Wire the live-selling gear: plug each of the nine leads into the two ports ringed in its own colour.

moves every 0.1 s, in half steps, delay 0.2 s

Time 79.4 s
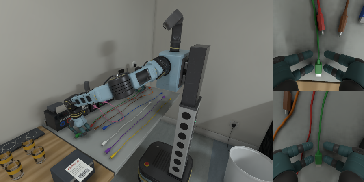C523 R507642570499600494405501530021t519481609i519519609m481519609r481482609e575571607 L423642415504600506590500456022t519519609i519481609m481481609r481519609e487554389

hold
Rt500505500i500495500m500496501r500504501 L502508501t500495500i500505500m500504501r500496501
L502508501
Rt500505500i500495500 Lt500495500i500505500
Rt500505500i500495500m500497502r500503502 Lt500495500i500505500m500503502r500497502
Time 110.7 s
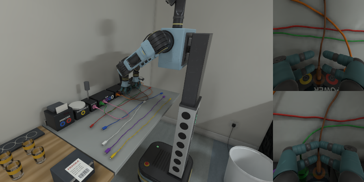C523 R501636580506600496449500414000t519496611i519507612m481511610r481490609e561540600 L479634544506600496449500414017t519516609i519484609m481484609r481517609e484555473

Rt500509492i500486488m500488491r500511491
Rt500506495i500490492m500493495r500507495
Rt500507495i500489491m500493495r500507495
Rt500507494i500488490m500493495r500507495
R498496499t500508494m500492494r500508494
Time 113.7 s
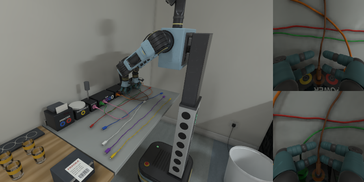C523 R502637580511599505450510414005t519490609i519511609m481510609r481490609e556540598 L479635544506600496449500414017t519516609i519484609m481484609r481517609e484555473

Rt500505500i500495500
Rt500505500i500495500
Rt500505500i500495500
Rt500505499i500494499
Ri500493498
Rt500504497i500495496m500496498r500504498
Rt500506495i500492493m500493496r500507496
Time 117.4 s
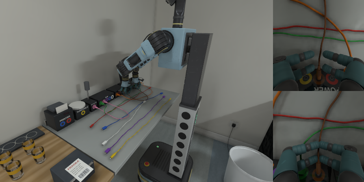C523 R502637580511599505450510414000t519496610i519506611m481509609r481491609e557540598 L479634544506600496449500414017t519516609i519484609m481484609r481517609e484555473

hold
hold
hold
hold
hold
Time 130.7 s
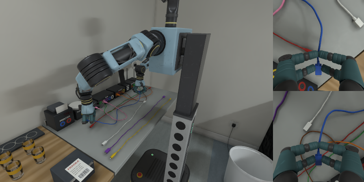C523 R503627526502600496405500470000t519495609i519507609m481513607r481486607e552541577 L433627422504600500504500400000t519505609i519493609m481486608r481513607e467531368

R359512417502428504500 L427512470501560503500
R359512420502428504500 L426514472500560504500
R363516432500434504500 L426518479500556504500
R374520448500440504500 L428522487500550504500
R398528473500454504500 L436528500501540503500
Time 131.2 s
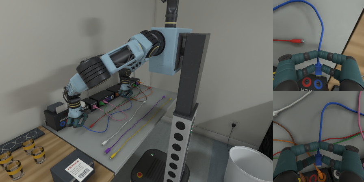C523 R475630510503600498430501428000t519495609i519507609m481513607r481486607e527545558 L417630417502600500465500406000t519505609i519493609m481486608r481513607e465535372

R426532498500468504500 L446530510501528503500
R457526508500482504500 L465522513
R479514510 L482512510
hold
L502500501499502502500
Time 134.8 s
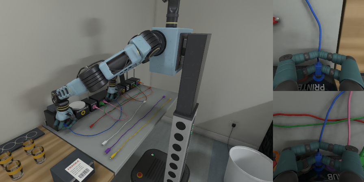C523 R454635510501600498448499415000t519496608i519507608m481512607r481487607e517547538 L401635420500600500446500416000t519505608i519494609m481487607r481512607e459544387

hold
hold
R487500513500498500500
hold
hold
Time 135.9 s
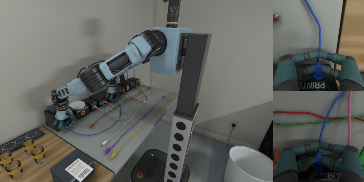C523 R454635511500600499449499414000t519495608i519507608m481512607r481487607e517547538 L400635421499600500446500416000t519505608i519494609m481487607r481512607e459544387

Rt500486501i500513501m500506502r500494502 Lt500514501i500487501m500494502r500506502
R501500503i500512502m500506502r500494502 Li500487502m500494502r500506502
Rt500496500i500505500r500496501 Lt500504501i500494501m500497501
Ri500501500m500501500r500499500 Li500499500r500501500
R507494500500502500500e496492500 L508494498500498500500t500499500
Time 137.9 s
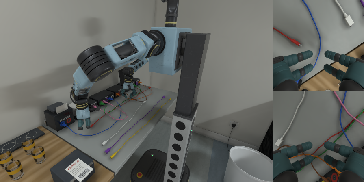C523 R489626510500600495401499489023t519480609i519520609m481520609r481480609e539546567 L436626410503600501539500408024t519520609i519480609m481480609r481520609e472522362

R602514511498572499500e580514530 L600514466502424497500
R598518513498570499500e580510527 L594518468502426497500
R591524513497566501500 L588522471502430497500
R572532510497556501500 L567530476504442498500
R550540508497544501500 L547538485502454497500
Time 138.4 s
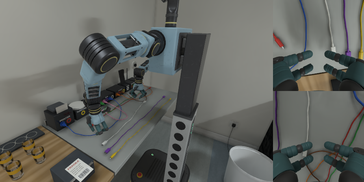C523 R509629512497600495407499537023t519480609i519520609m481520609r481480609e555549573 L455629404503600504579500438024t519520609i519480609m481480609r481520609e476514358

R528532504 L524530492501472498500
R515520502500514500500 L511518498
hold
R504502500
hold
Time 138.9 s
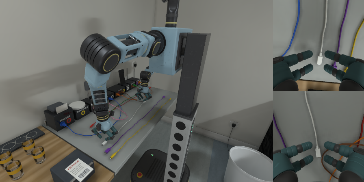C523 R516635514496600494419500558023t519480609i519520609m481520609r481480609e562552573 L462635401503600506592500460024t519520609i519480609m481480609r481520609e476516358

hold
R503512499500490500500m500499500 L508512503500510500500i500501500m500501500r500499500
R503524499500482500500t500502499i500497498m500496498r500503498 L511524505500518500500t500498498i500504498m500504498r500496498
R506534499500480500500t500501500i500499500m500499500r500501500 L515534507500522500500t500499500i500501500m500501500r500499500
R504536500500482500500t500502499i500496498m500496498r500504498 L515536507500520500500t500497499i500504498m500504498r500496498
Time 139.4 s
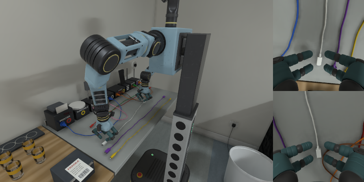C523 R517637513496600494417500556023t519480609i519519608m481519609r481480609e561552573 L463636401503600506590500457023t519520609i519481609m481481609r481519609e475518359

R504532500t500499501i500501501m500500501r500499501 L510532504t500501501i500500501m500500501r500500501
R503526499t500502499i500497499m500496499r500503499 L506526502t500498499i500504498m500504498r500496498
R503518499t500501501i500501501m500501501r500500501 L504516500t500500501i500499501m500499501r500501501
hold
Rm500503502 Lm500497502
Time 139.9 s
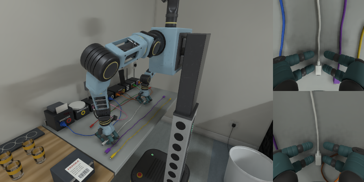C523 R517642513496600494413500549018t519482608i519517608m481516607r481483607e560554571 L464642402504600506586500449018t519518608i519484608m481484607r481516607e475523360

Rt500505500i500496501m500497502r500503502 Lt500495500i500504501m500503502r500497502
L502506501
Rt500505500i500495500r500503502 Lt500495500i500505500r500497502
Rt500505500i500495500m500502502r500498502 Lt500495500i500505500m500498502r500502502
Rt500505500i500495500 Lt500495500i500505500
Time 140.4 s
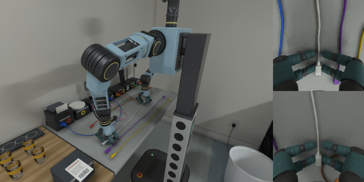C523 R517642513496600495413500549010t519487609i519514609m481514607r481486607e560554571 L465642402503600505586500449011t519513609i519487609m481486607r481514607e474523360

Rt500505500i500495500 Lt500495500i500505500
Rt500505500i500495500 Lt500495500i500505500
Rt500505500i500495500 Lt500495500i500505500
Rt500505500i500495500 Lt500495500i500505500
Rt500502500i500497500 Lt500499500i500501500m500499502r500501502
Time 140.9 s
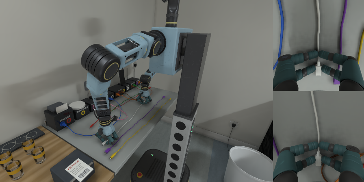C523 R517642513496600494413500549000t519494609i519508609m481514607r481486607e560554571 L465642402503600505586500449000t519507609i519492609m481486607r481514607e474523360

Rt500503498i500496497m500498500r500502500 Lt500497497i500505496m500503499r500497499
Rt500505496i500492494m500494498r500506498 L502506501t500495495i500509493m500507497r500493497
Rt500507494i500489492m500491496r500509496 Lt500493495i500511492m500509496r500491496
hold
Li500510493
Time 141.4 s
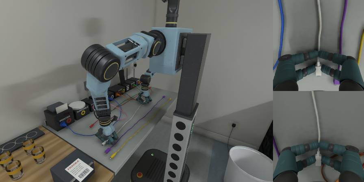C523 R517642513496600494413500549000t519495609i519508609m481513607r481487607e560554571 L464643402504600506586500449000t519506609i519493609m481487606r481512606e474523360

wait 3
R502488501498496499500 L503486502500504500500
R502470504498492499500 L505468508500510500500
R499454513500480500500e496468521 L505452534500522500500
R494446525500468500500 L508446565500534500500
R489452540500456500500 L513450606500548500500
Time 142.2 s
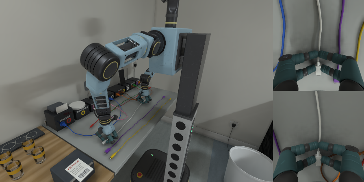C523 R517639514497600494411500545000t519495609i519507609m481512607r481487607e560552573 L465639404504600505583500445000t519506609i519493609m481487608r481512608e475521359

R480460554500446500500 L514458637498558499500
R477466561500440500500 L513464658498566499500
R475468565502436501500 L513466665498568499500e460600567
R476470568503436499500 L513466665498568499500e455602585
R475470569503436499500 L512468667497568501500e452600605
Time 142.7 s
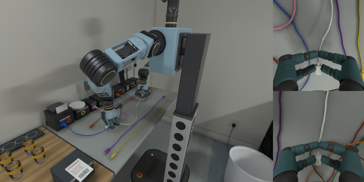C523 R513631524499600493401500511000t519495609i519507609m481512607r481487607e560543578 L467631429506600503557499418000t519506609i519493609m481487608r481512608e471532365

R475474572503436499500 L510474666497568501500e453594622
R475480572502436501500 L509480667499568502500
R474492574502436501500 L509490667499566502500
R473500575502436501500 L509500667499564502500
R471508579502436501500 L509506667499564502500
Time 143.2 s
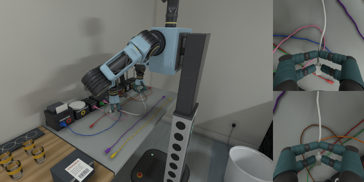C523 R508627538502600495405500468000t519495609i519507609m481512607r481487607e560535581 L468627461506600498514497401000t519506609i519493609m481487608r481512608e462550389

R471512579502436501500 L507510668499564502500
R470512580502436501500 L507510668499564502500
R468514579502436501500e481488500 L503512666501564503500
R465518577502440501500 L498516655502560501500
R461522572502446501500 L488522637502554501500
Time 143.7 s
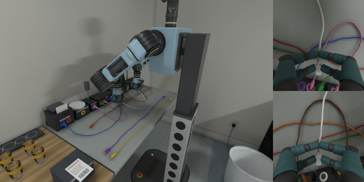C523 R502629553503600496427500431000t519495609i519507609m481512607r481487607e559533582 L469629494504600494471495404000t519506609i519493609m481487608r481512608e461558423

R458528559502458501500 L477526604502540501500
R458530544502470501500 L468530569502528501500
R469522526 L472524537503516502500
R482512513
hold
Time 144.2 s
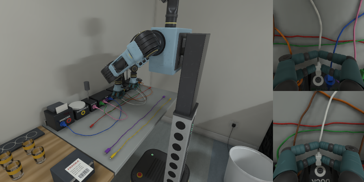C523 R494634565504600497449500414000t519495609i519507609m481512607r481487607e553534580 L465634515503600492446495416000t519506609i519493609m481487608r481512608e467556445

hold
hold
hold
hold
R500498496
R499498494 L499500494
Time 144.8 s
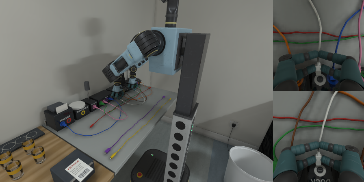C523 R493635566504600498450500414000t519495609i519507609m481512607r481487607e552535579 L464635515502600493445495416000t519505609i519493609m481487608r481512608e467556446

hold
R499498494
R500498496
hold
hold
hold
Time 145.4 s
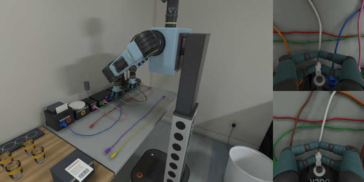C523 R493635565504600498449500414000t519495609i519507609m481512607r481487607e552535579 L464635515502600493445495416000t519505609i519493609m481487608r481512608e467556446

R493498500 L493500500497500498500
R486498503501500503500 L485498505496498495500
R482500505 L481498507
R484500506 L481498507
R484498506 L484498506
R487498506 L485498505
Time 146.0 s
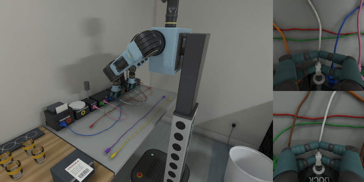C523 R491635566503600498450500414000t519495609i519507609m481512607r481487607e550535579 L461635516504600492446495416000t519505609i519493609m481487608r481512608e468555449

R489498502 L489500502
hold
L492500502
R494500501
hold
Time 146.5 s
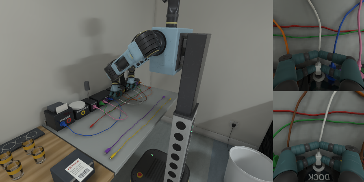C523 R489635567502600498449500414000t519495609i519507609m481512607r481487607e549536578 L460635517504600492446495416000t519505609i519493609m481487608r481512608e469554450

hold
R494500501t500510492i500486488m500488491r500512491 L492500502t500491492i500515488m500513491r500488491
R492500502t500512489i500482483m500484487r500516487 L491502504500500500500t500488490i500518483m500517487r500484487
R490500505 L487502506501500503500t500488489i500518482m500517486r500484486
R486498507t500512489i500482483 L484502506
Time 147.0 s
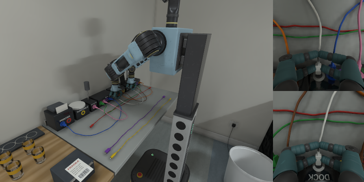C523 R489635567502600498449500414000t519495609i519507609m481511607r481488607e549536578 L460635517504600492446495416000t519505609i519494609m481488607r481512607e469554450

R482498510 L479502508501500503500
R479500510 L475502510i500518483
Rr500516487
R482502510 Lr500484487
hold
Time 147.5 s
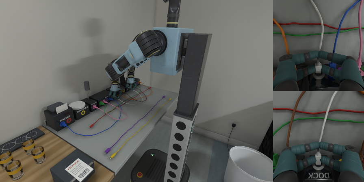C523 R488635568502600498450500414000t519495609i519507609m481511607r481488607e548536577 L458634518501600493446495416000t519505609i519494609m481488607r481512607e470554452

hold
hold
hold
hold
hold
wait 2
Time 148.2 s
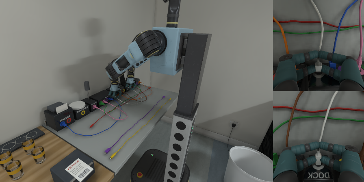C523 R488635568502600499450500414000t519495609i519507609m481511607r481488607e548536577 L458634518501600493446494416000t519505609i519494609m481488607r481512607e470553452

hold
hold
hold
hold
hold
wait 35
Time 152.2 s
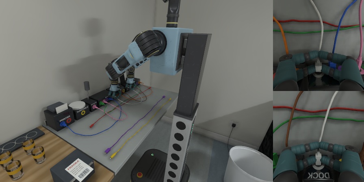C523 R488635568502600499450500414000t519495609i519507609m481511607r481488607e548536577 L458634518502600492446494416000t519505608i519493609m481488607r481512607e470553452

hold
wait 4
L493502503
Lm500516487
R491498504t500511491i500484486m500487489r500514489 L497504501t500490492i500516485m500514490r500486489
R497498501t500509492i500485488m500489491r500512491 L505502496t500491493i500515487m500512491r500488491
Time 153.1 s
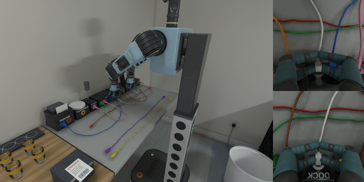C523 R488635568502600499450500414000t519495609i519507609m481511607r481488607e548536577 L458634518501600493446494416000t519505608i519493609m481488607r481512607e470553452

R500498500t500508493i500487489m500490492r500511492 L513500491t500492494i500514488m500511492r500489492
Rt500500497i500496495m500496497r500505497 L523498486i500513489m500510493r500490493
R504490498498502499500t500491500i500507500m500503501r500498501 L537494476501496498500t500493495i500512490m500509494r500491494e480508464
R513476494498508499500t500488501i500511501m500506502r500495502 L553488465503490495500e476512449
R529464495499520497500t500486501i500513501m500508501r500493501 L567484455506486494500i500511491m500508494r500491494
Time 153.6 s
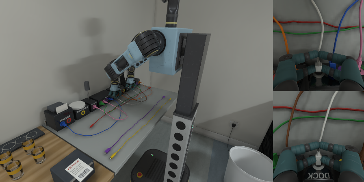C523 R488635568502600498449500414000t519494608i519507608m481512607r481487607e549536578 L459634517502600492446495416000t519505608i519493610m481488607r481512608e468554449

R550460499499538497500t500492501m500507501r500494501e544470524 L577484450507482493500
R568464508499554497500i500504500m500503500 L577488450506480494500t500494496m500508495r500492495
R581474518498568499500 L566496457503480495500
R585480526498576499500 L553504462502482497500i500511491
R586484533498580499500 L542508468499484497500
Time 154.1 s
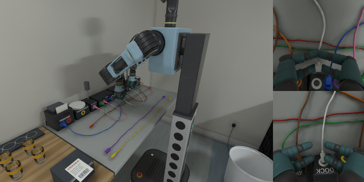C523 R496629568503600497433500426024t519480610i519520609m481521609r481480609e559531582 L472632509505600497455499411000t519505608i519493610m481488608r481512608e465558436

R586486536498582499500 L540512471498486499500
R587490539497582498500 L537512472500486500500
R585496542497582498500 L539512473500488500500
R580502549498582499500 L539512473500486500500
R575508553498582499500 L536512473500488500500
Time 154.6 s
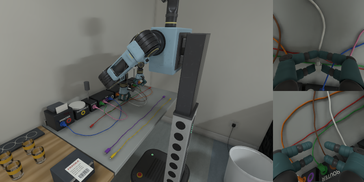C523 R512626575501600495404499472024t519480610i519520609m481520609r481480609e576527585 L481634504506600497465500406000t519505608i519493610m481488608r481512608e466561431

R575514557498582499500 L533514474500488500500
R573518561498580499500 L527518479501490498500
R571522560498578499500 L521526482
R560528550500570500500 L515528488m500508495
R543536537500556500500 L511528490
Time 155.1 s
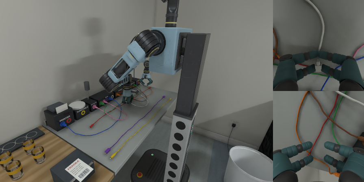C523 R527629586498600494404500527024t519480610i519520609m481520609r481480609e588525584 L487637499507600498472500404000t519505608i519493610m481488608r481512608e468564427

R527536522500538500500e492504502 L507522493t500496497i500509493m500507496r500493496
R512524510e489502502 Lt500503499i500501496m500502498r500498498
L502506497t500511500i500492498m500496500r500504500
Lt500513501i500488500m500494501r500506501
Lt500510501i500488500m500494501r500506501
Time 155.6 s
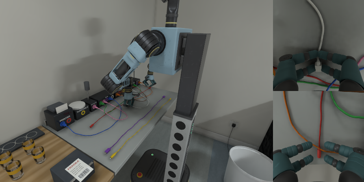C523 R534635593496600494417500556024t519480610i519520609m481520609r481480609e589526583 L489641498507600498473500404000t519507608i519493609m481487608r481513608e469565427

Li500493501r500504501
Lt500501500i500498500m500499500r500501500
hold
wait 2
L501496498
L501490498
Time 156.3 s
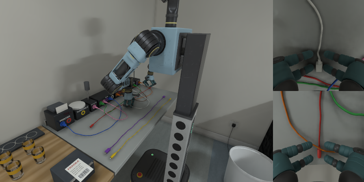C523 R534635593496600494417500556024t519480610i519520609m481520609r481480609e589526583 L489642498507600498473500404021t519519609i519481609m481481609r481519609e469565427

L499488497
hold
hold
hold
hold
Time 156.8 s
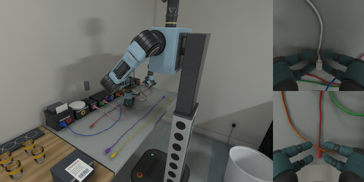C523 R534635593496600494417500556024t519480610i519520609m481520609r481480609e589526583 L489640498507600498473500404021t519519609i519481609m481481609r481519609e469565427

L504500498497500493500i500501500
L505500496494500484500
L508500495491500473500
L509500494491500466500
L509500494491500466500
L508500495493500470500
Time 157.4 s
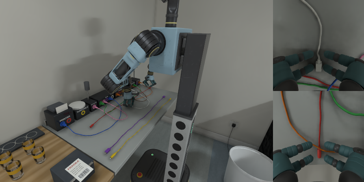C523 R534635593496600494417500556024t519480610i519520609m481520609r481480609e589526583 L490640498518598494473499404020t519519609i519482609m481481609r481519609e469565428

L505498496
L502498497498500489500
hold
Lt500495500i500505500m500504500r500495500
hold
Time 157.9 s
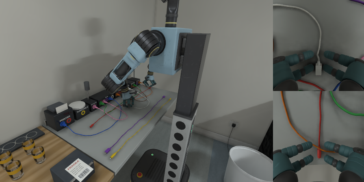C523 R534635593496600494417500556024t519480610i519520609m481520609r481480609e589526583 L491640497531594491473500404020t519519609i519482609m481482609r481519609e470565429

Lt500495500i500505500m500504500
Lt500495500i500505500m500504500r500496500
Lt500495500i500505500m500504500r500496500
Lt500495500i500505500m500499500r500501500
Lt500495500i500505500m500499500r500501500
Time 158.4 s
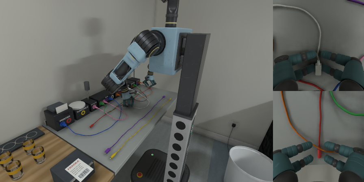C523 R534635593496600494417500556024t519480610i519520609m481520609r481480609e589526583 L491640497532594491473500404005t519511609i519489609m481486609r481513609e470565429

Lt500495500i500505500
Lt500500499i500501499m500502499r500498499
Lt500501499m500503499r500497499
hold
Lt500498499i500503498m500505498r500495498
Lt500495497i500507495m500508495r500491495
Lt500494496i500509494m500510494r500489494
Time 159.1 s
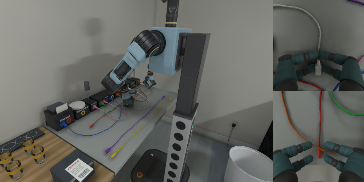C523 R534635593496600494417500556024t519480610i519520609m481520609r481480609e589526583 L491640497532594491473500404000t519506608i519494608m481487608r481512609e470565429

Lt500498499i500504498m500506497r500494497
Lt500501500i500499500m500503499r500498499
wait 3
L499482497t500498499i500503498m500505497r500495497
L496462500501504503500t500495498i500507496m500508495r500492495
L480440513502510508500t500494496i500508494m500510493r500490493
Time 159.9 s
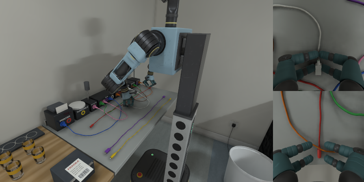C523 R534635593496600494417500556024t519480610i519520609m481520609r481480609e589526583 L491640497532594491473500404000t519507608i519493608m481487609r481513609e469565429

L458428528502516515500t500498499i500503498m500506497r500494497e470464528
L431438549502524523500t500501500i500499500m500502499r500498499
L408456562503530528500
L397492569505532529500t500501500r500497498
L395520568506530528500m500503498
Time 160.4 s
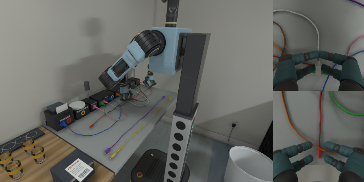C523 R534635593496600494417500556024t519480610i519520609m481520609r481480609e589526583 L482629503520597489462498408000t519507608i519493608m481487609r481513609e465559434

L407536557506522520500t500499499i500502498m500505497r500495497
L427538544505516515500t500496498i500506496m500508495r500492495
L453528525t500495496i500508494m500510493r500489493
L475516513t500497498i500505497m500508495r500492495
Lt500501500i500499500m500503498r500497498
